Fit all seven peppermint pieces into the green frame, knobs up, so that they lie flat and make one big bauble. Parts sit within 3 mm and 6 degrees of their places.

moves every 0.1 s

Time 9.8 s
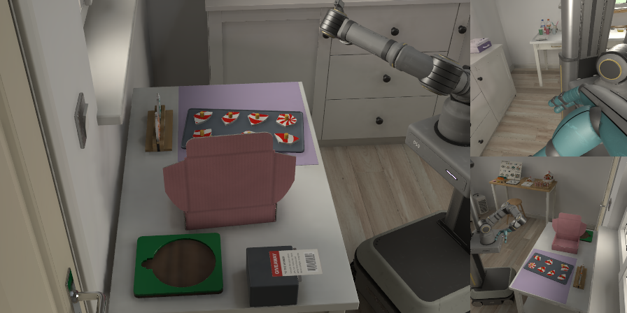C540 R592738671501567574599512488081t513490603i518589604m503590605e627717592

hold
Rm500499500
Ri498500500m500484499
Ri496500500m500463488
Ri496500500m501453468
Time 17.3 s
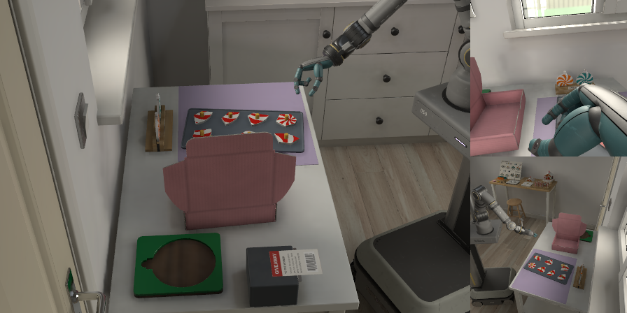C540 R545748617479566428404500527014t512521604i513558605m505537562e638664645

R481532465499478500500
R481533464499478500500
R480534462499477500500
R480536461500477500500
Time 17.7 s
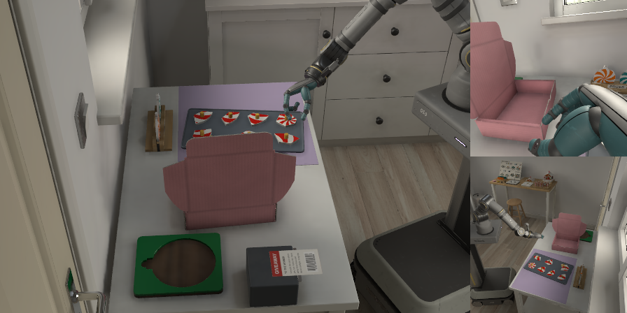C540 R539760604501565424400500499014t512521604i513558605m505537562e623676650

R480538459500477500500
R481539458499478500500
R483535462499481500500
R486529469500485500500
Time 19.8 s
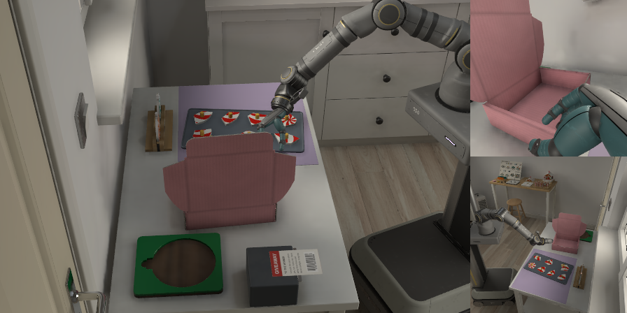C540 R522777595520564426404499474014t512521604i513558605m505537562e597700646

B550476436
B554474431
B555474431
B551477435
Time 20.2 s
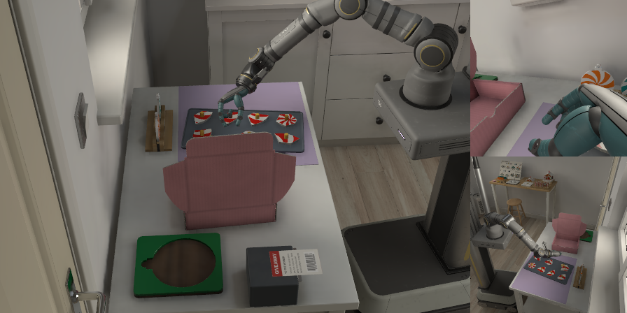C540 R491777627505564424400500493014t512521604i513558605m505537562e576700662

B543480444
B533485457
B521491474
hold
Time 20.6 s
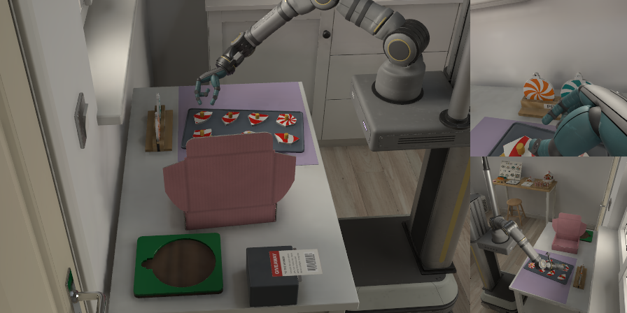C540 R475777652496564423400500506014t512521604i513558605m505537562e564700675

hold
hold
hold
hold
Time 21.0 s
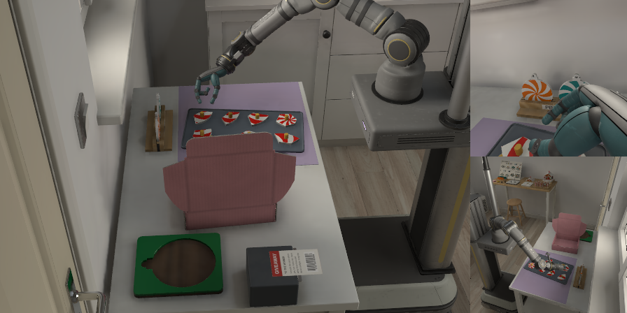C540 R475777651495564424400500506014t512521604i513558605m505537562e564700675

hold
hold
R498507495
R496516488
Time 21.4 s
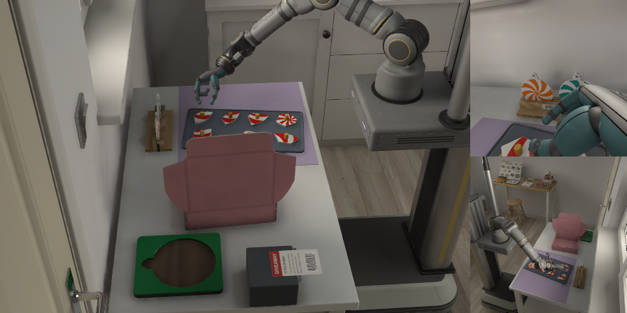C540 R475778651495564424400500506014t512521604i513558605m505537562e563701675

R494530478500501500500
R493539471
R494537472
R496529477
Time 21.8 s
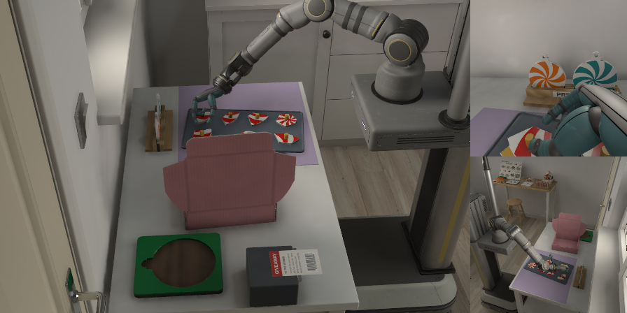C540 R473791641495564424400500507014t512521604i513558605m505537562e559709672

R498519484
R499512489
R499506494
hold
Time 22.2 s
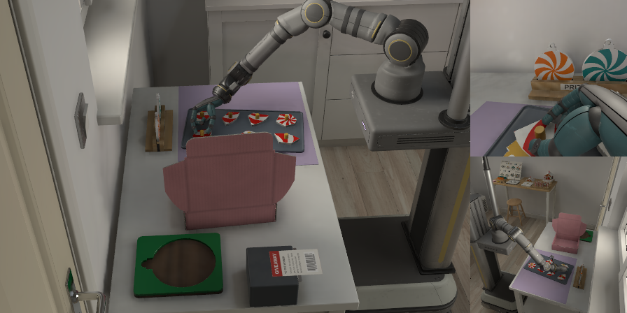C540 R472795638495564424400500507014t512521604i513558605m505537562e558713671

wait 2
Rt500502500i500497500
Rt500505500i500495500
Ri500495500
Rt500504500i500495500
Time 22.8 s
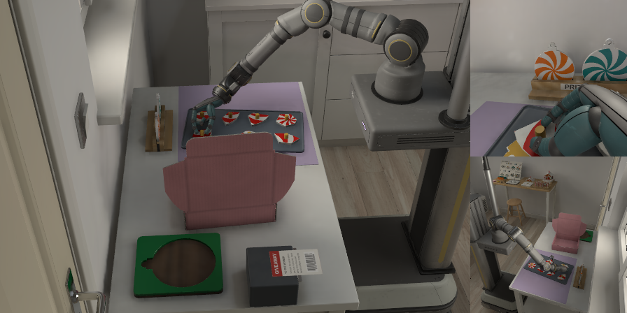C540 R472795638495564424400500507008t513525604i513554605m505537562e558714671

Rt500503500i500495500
Rt500503500i500495500
Rt500504500i501494500
Rt500501500i500497499
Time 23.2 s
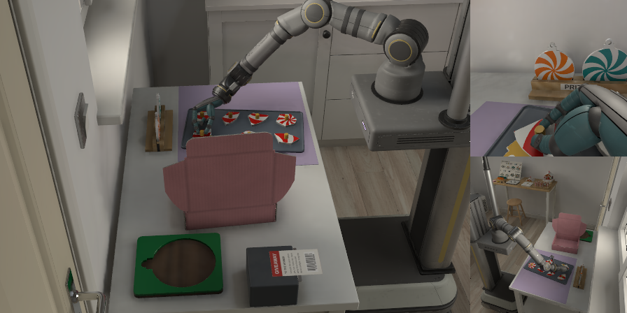C540 R472795638494564424400500507004t513527605i513549606m505537562e558714671

Rt500506498i501493497m500500499
Rt501509497i502491496m500500497
Ri501492497
Rt501510497i501491497m500500497
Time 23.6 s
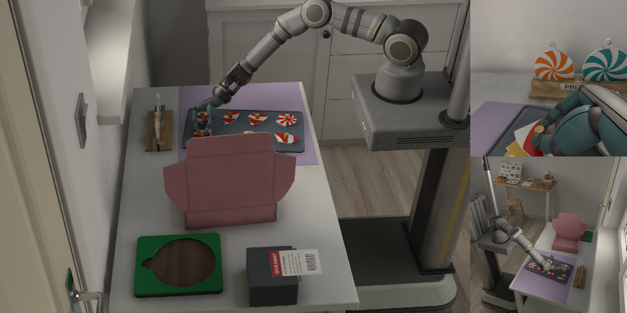C540 R472795638495564424400500507003t513527604i514548605m505537560e558714671

R500498500m500500497
R500493500
R500485501499501500500
R501474502498503500500m500500497e508479506
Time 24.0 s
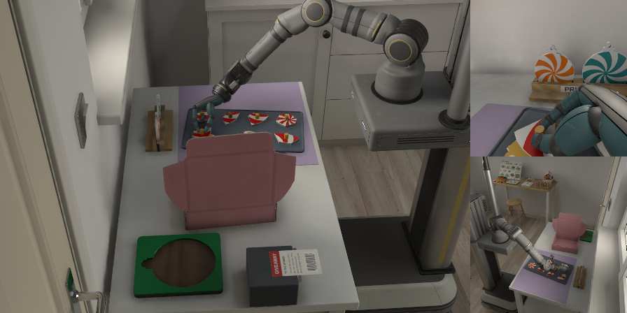C540 R472793638494564424400500507002t513528604i513548605m505537557e558712671

R502466504496506500500e512473509
R504467507493511501500e516475516
R505474509491515502500m500500498e518483521
R506485510489517502500e519494526
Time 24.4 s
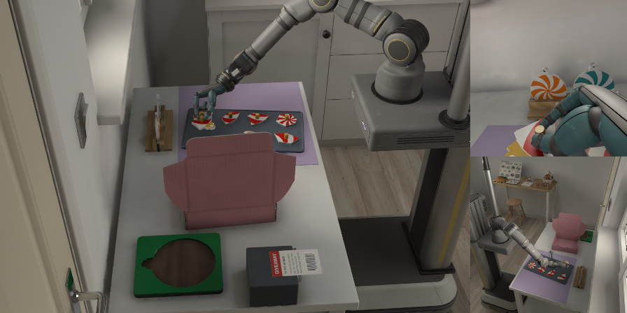C540 R473782639484558420402499519002t513528604i513548605m505537554e563703676

R507493511489518503500
R507498511490518503500
R506500512491519503500
R505501513493520503500
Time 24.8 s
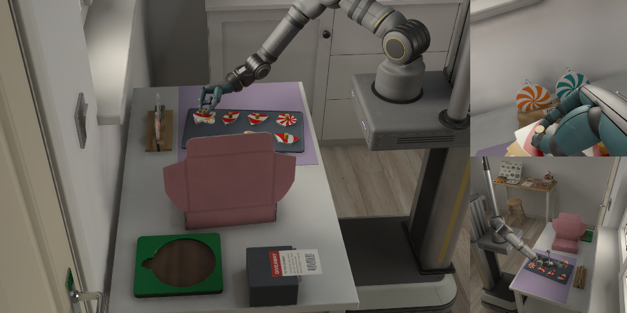C540 R475780643464547420409500541002t513528604i513548605m505537553e569704684

R504501515496521502500
R503501515499522501500
R502500512501522499500
R502500506503522497500
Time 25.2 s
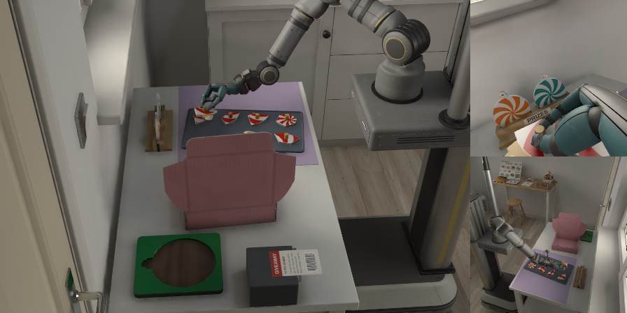C540 R475780649443544430422500563002t513528604i513548605m505537553e568700682

R502499501504522496500
R502500496504522495500
R502499492504521495500
R502499490504521495500
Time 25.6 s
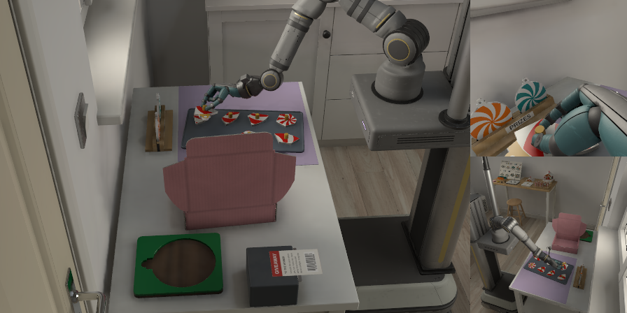C540 R476780649430550449442500581002t513528604i513548605m505537553e564694671

R501499488504521494500
R501501487503521494500
R501503486502521493500
R502509486502521493500
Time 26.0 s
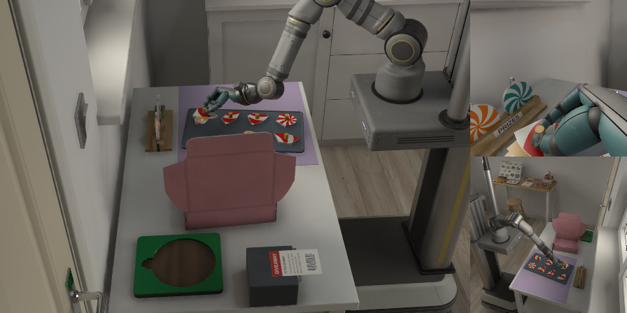C540 R476781645423557470464500593002t513528604i513548605m505537553e560693660

R502515486502521493500
R502523488501518494500
R501528491501513495500
R501527495500508497500
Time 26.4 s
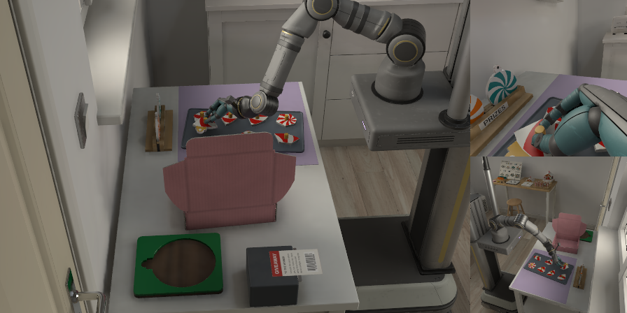C540 R476788641423563489485500599002t513528604i513548605m505537553e555700652

R501522498500504499500
R500515500500502500500
R500510500
hold
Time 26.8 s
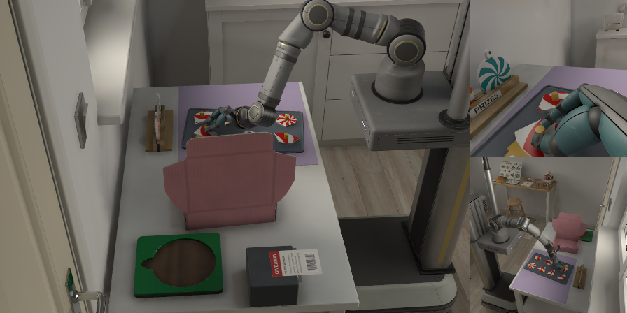C540 R476795641424564492489500599002t513528604i513548605m505537553e553705650

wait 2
Rt501507498i501494498m500501499
Rt500502499i500498499m500501500
Rt500499500i500501500m500499500
Rt500499500i500501500m500499500
Rt500498500i500502500
Rt500498500i500502500
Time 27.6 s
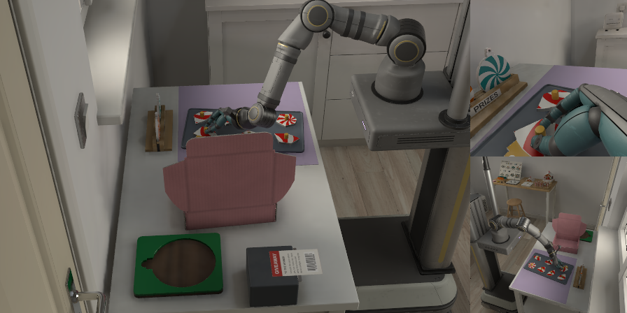C540 R476795641424564492489500599006t512525604i513551605m506537553e553706650

Rt500494500i499507500m500500502
Rt500496500m500500503
Rm500500503
Ri500502500m500500506
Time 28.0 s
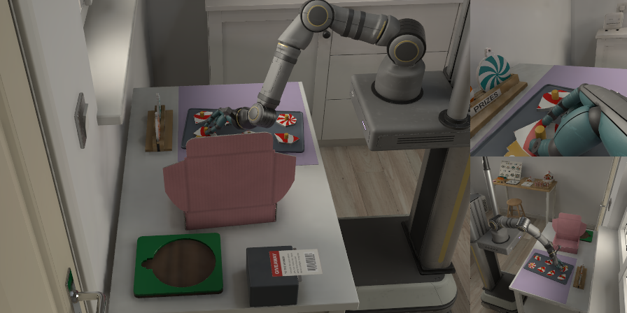C540 R476795641424564492489500599013t512521604i512557605m506537556e553706650

R500499501
R500494500
R500487500m500500502
R500480501m500500502
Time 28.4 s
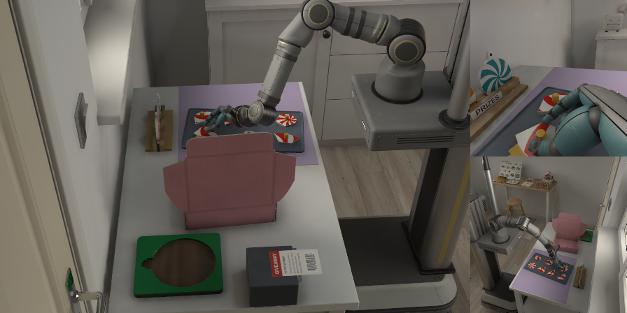C540 R476792640424564492489500599013t512521604i513558606m506536561e554704650

R502476504500499501500
R509478517500495504500e511478517
R516483533499491507500
R523492546498488510500
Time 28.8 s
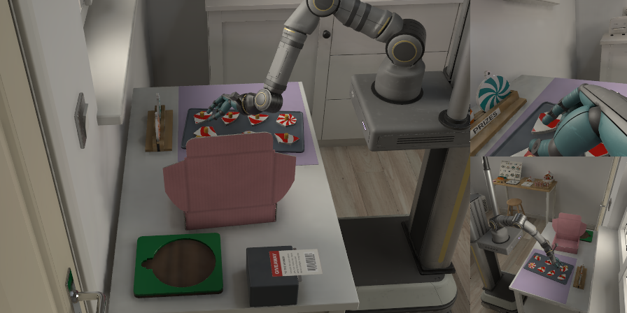C540 R480785648421560486482500598013t512521604i513558606m506536562e557697655

R527498552497486511500
R529503552497485510500
R529504552497485508500
R529504551498484506500
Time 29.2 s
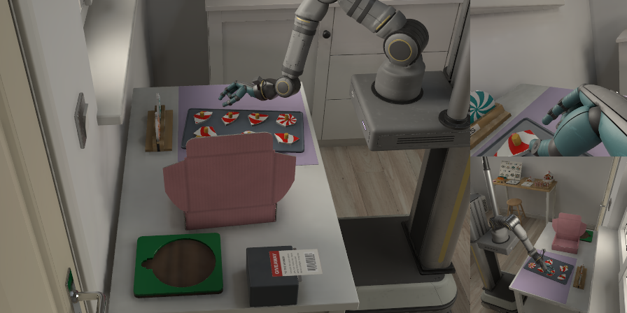C540 R490786666419550470465500594013t512521604i513558606m506536562e564693669

R528502551498483504500
R529501550499482501500
R530500550501481499500
R530500549503481496500
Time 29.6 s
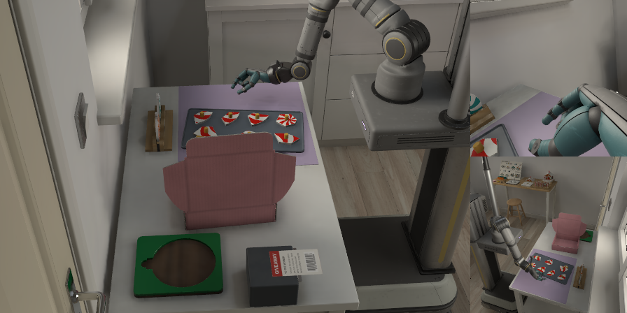C540 R501786684426548453446500584013t512521604i513558606m506536562e573692682

R528500549504481495500
R526500550505481494500
R524499552505480494500
R522499555505480495500
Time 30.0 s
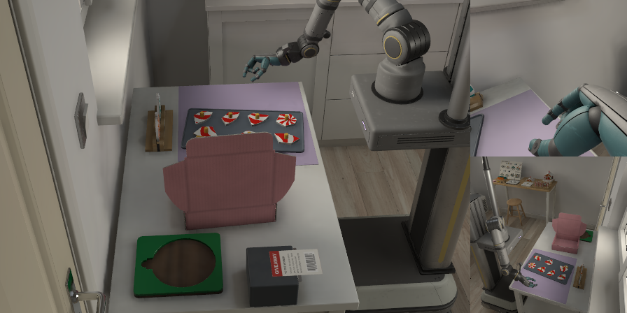C540 R510786702443556440428500569013t512521604i513558606m506536562e582692689

R522499558505479496500
R521500560505479496500
R520500559505479496500
R516500549505482497500
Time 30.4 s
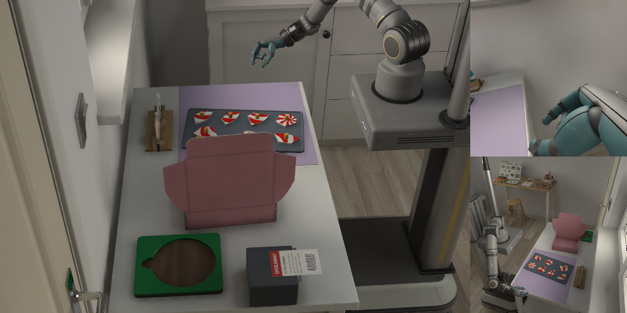C540 R518786723462562431412500548013t512521604i513558606m506536562e584701696

R511500538504486498500
R506500522502492499500
hold
hold
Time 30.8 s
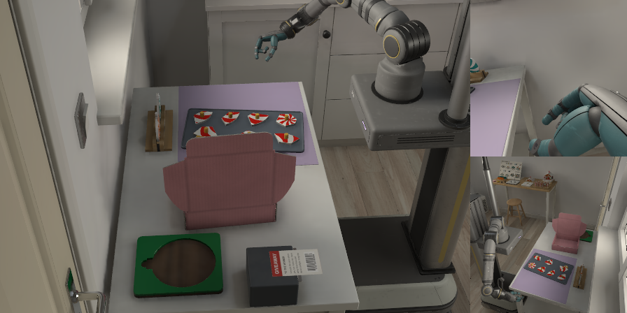C540 R521786731470564429408500539013t512521604i513558606m506536562e584710699

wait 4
R499499499
hold
R499500499
hold
hold
hold
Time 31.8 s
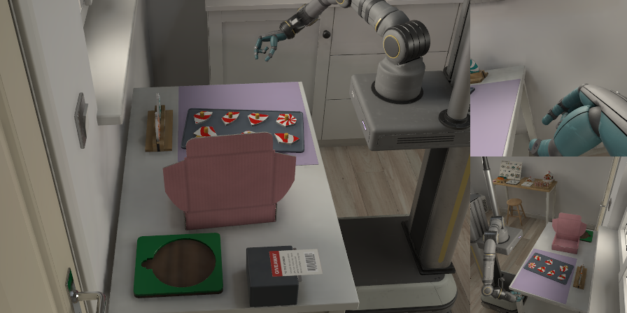C540 R521786730469564429408500540013t512521604i513558606m506536562e584710699

B501503500
B505511500
B511522499
B518533498
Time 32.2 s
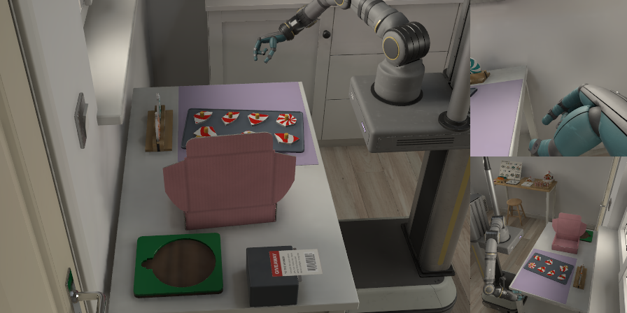C540 R519786726469564429408500540013t512521604i513558606m506536562e583710694

B523543498
B527551498
B529555498
B530557498
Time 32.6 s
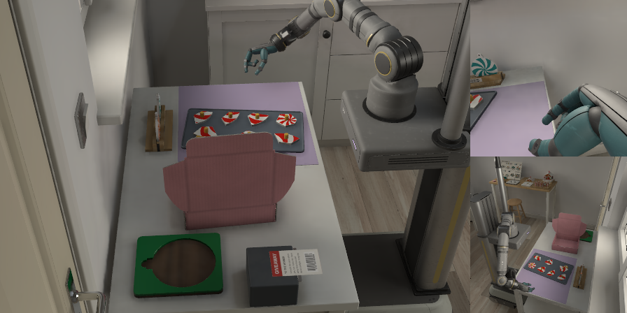C540 R510786706469564430408500540013t512521604i513558606m506536562e573710673

B529557498
B528554498
B525548498
B521540498
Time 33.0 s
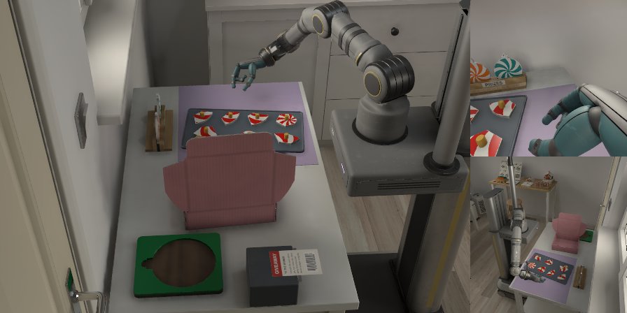C540 R500786683469564430409500541013t512521604i513558606m506536562e563710650

B516530499
B510519500
hold
hold
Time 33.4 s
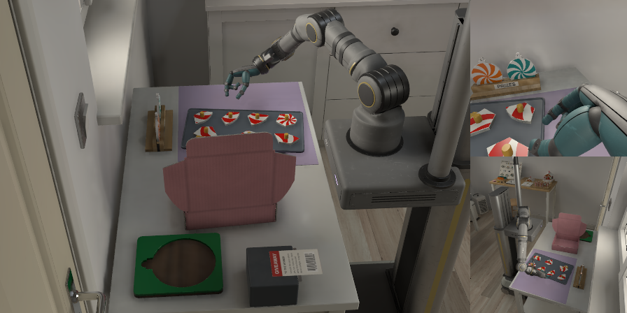C540 R496786673468564430409500541013t512521604i513558606m506536562e559710641

hold
hold
hold
B501501500
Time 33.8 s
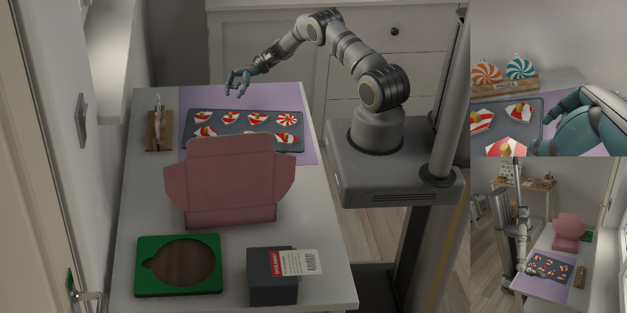C540 R496786674468564430409500541013t512521604i513558606m506536562e559710641

B507508500
B517520501
B527531502
B531536503
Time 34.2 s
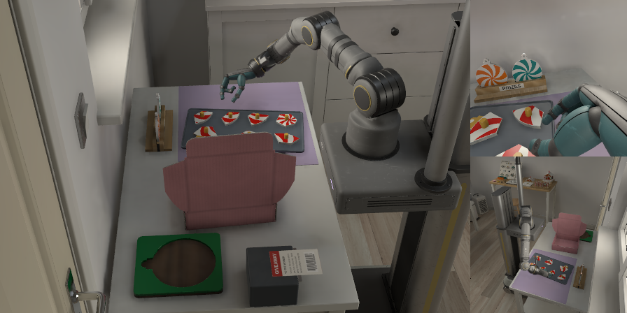C540 R490786666468564430409500541013t512521604i513558606m506536562e553710634

B530534502
B522525501
B511513501
hold
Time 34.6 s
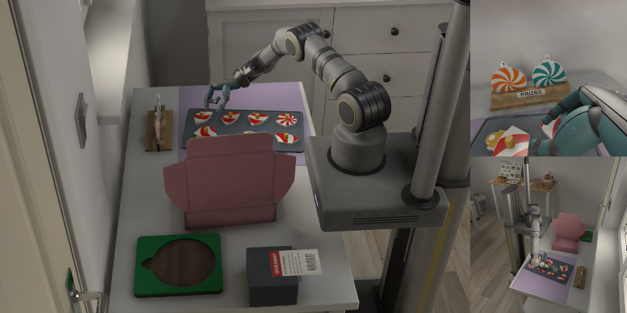C540 R480786654469564430408500540013t512521604i513558606m506536562e544710622

hold
hold
hold
hold
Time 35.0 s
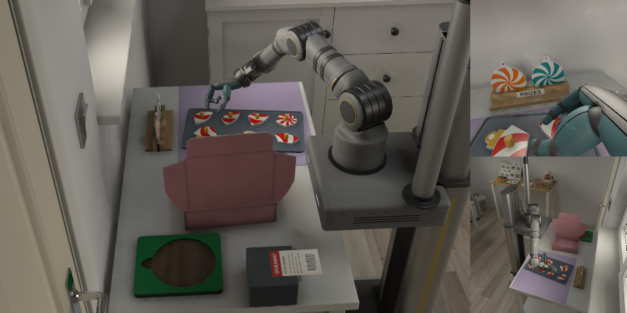C540 R481786654469564430408500540013t512521604i513558606m506536562e545710622

hold
R497502494
R494506486
R490512476500501500500
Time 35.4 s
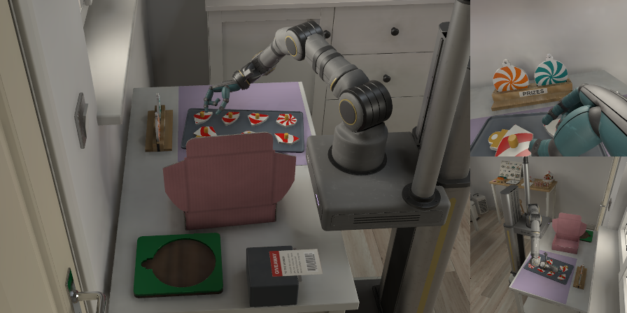C540 R480788651469564430408500540013t512521604i513558606m506536562e544709622

R488517470
R489518473
R491515479
R495511487
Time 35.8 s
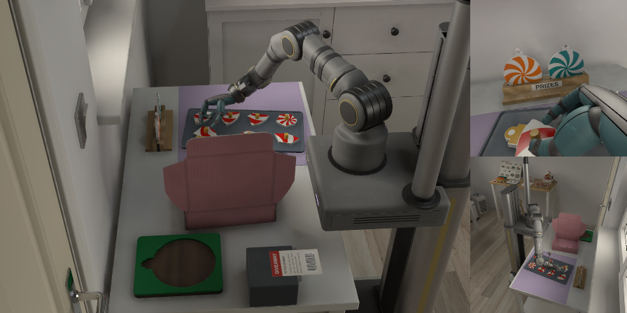C540 R476794643468564430409500541013t512521604i513558606m506536562e541709620

R496508491
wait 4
R500500500
hold
hold
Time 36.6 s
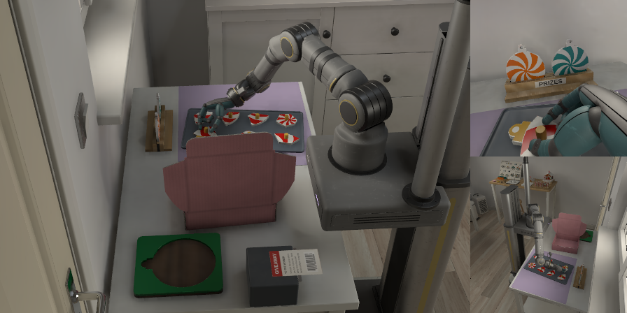C540 R476795641468564430409500541013t512521604i513558606m506536562e541709620

R501500500
hold
R500500500
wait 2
Rt500504500i500494500
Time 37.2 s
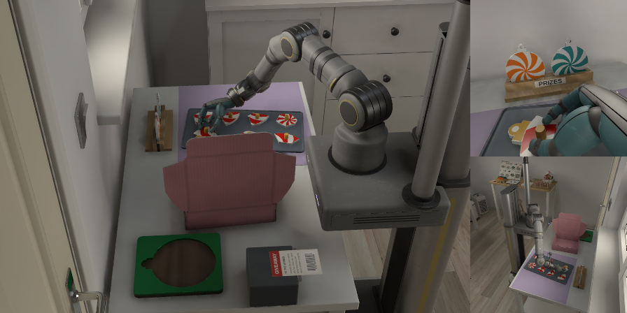C540 R476795641468564430409500541013t512521604i513558606m506536562e541709620

R500500500
Rt500504500i500494500
Rt501504500i501494500
Rt500503500i501494500
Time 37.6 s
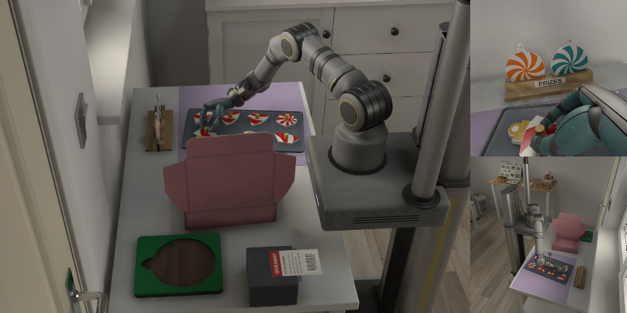C540 R476795641468564430409500541006t513526604i513551606m506536562e541709620

Rt500503501i501494500
Rt500501500i500497499
Rt501506498i501493497m500500499
Rt501509497i502491496m500500497
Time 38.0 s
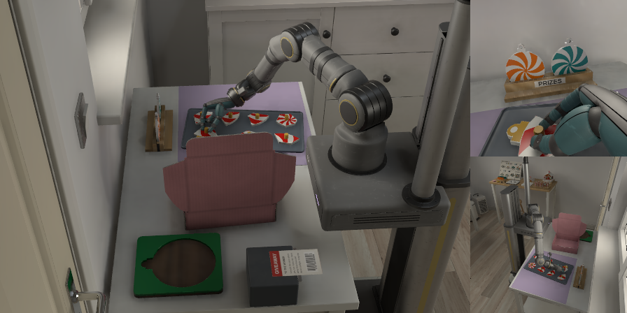C540 R476795641468564430409500541004t513526605i513548606m506536562e541709620

hold
Rt501510497i502491497m500500497
Ri501491497m500500497
R500496500
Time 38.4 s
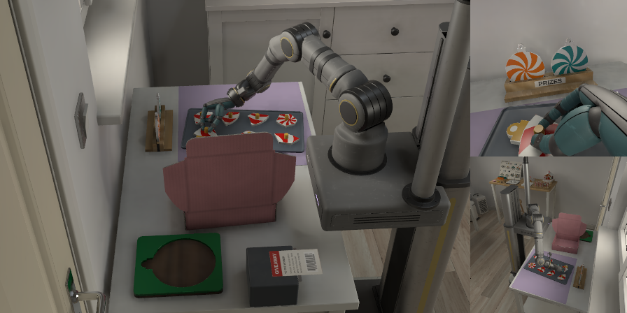C540 R476795641468564430409500541003t513527604i514548606m506537558e541709620

R500490499
R498479497499502500500i501490497m500500497
R496468494499503500500
R492458489498507501500
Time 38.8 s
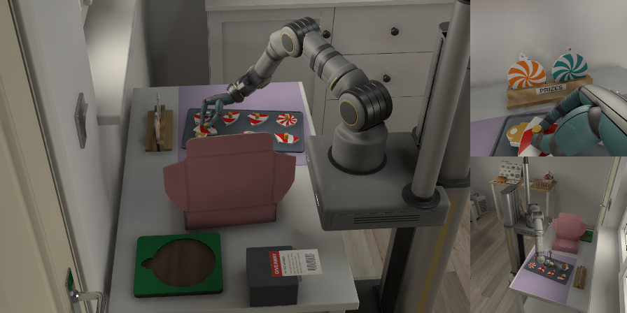C540 R475789640467563430410500543002t513527604i514547606m506537555e541704618

R487451484498510501500t501506499i501494498m500501498
R482448477497514502500t501504499i501496499m500501500
R478448472496516502500m500500501
R476450469496519503500m500500502
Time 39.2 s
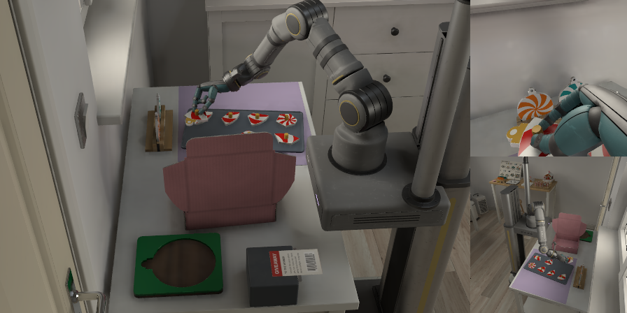C540 R469771633455560434417500557003t513527604i514548606m506537554e543686610

R474453467496520504500m500499502
R474456465496520504500
R474458463496520504500
R475459461496519504500
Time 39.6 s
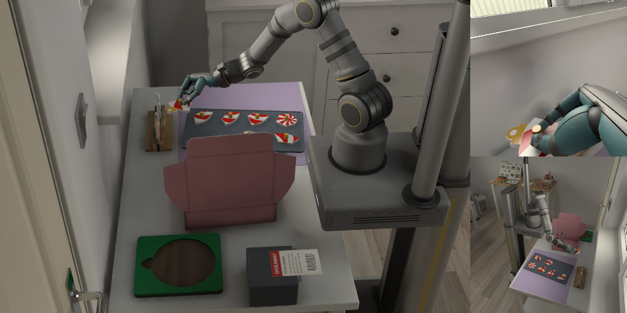C540 R459755622437555445434499575003t513527604i514548606m506536556e547672597

R476460458497517504500
R479460455497514503500
R481460454498512503500
R484461453498510503500
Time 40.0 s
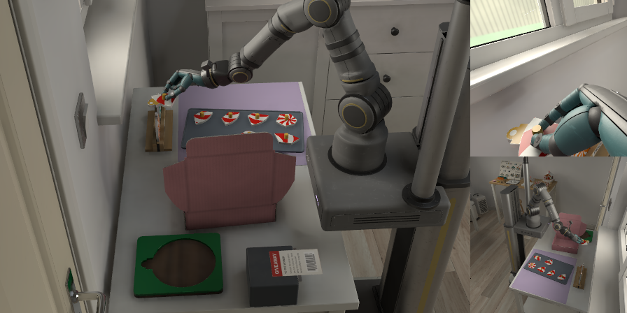C540 R451740606425550456449500586003t513527604i514548606m506536556e551664582

R486462452498508502500
R489464452498506502500
R491465453
R493468454499502501500
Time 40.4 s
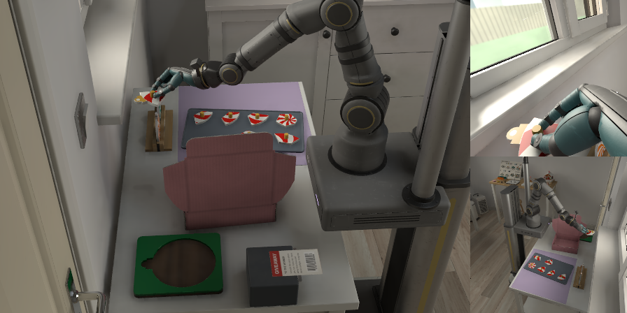C540 R447727589421548462456500590003t513527604i514548606m506536556e558660571

R493469455
R495470455500500501500
R496469454500499501500
R497470451500497501500
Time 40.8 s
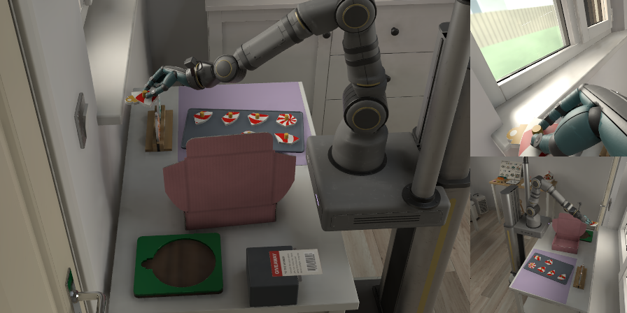C540 R445716572420547462457500590003t513527604i514548606m506536556e563658567

R498470448499496500500
R499471446500496500500
R499474443500497499500
R500481441
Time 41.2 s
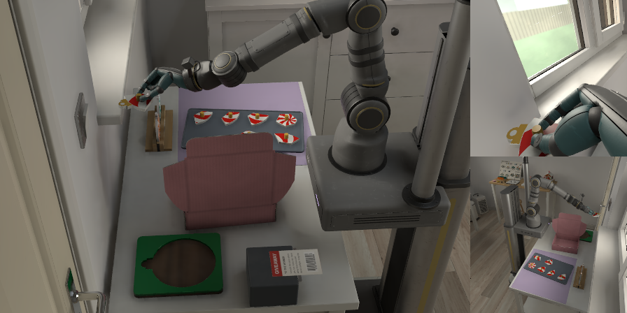C540 R445705553422546458453500588003t513527604i514548606m506536556e566657564

R501490439500500498500
R503503440501502498500
R504517442501505497500
R505531449502508497500
